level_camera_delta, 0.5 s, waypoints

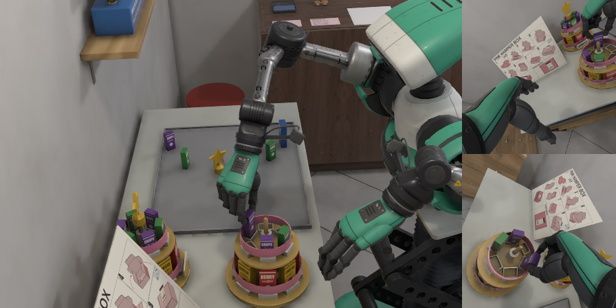R -15 836 980, 1 100 2, -46 2 -89, 12, tips 20 29 125, 19 67 125, 6 44 75, -10 40 66, -22 39 60. L 178 749 740, 0 100 0, 99 0 14, 96, tips 15 12 123, 21 -106 124, 4 -106 125, -13 -107 122, -28 -104 102. Base. Camera 1009, -3 57 82, 100 6 0

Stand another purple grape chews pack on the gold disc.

R500506500500500500488t500506499i500495499m500500499r500500500l500500500 L500500500 B500500500
